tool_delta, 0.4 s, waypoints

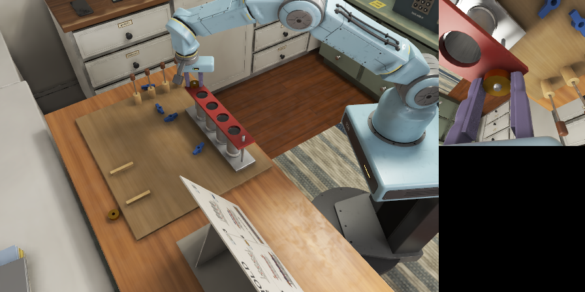R -105 708 862, 0 100 1, -100 0 2, 29. Camera 1703, -1 76 65, 100 2 0

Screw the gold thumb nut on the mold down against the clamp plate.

R490494500500501603491
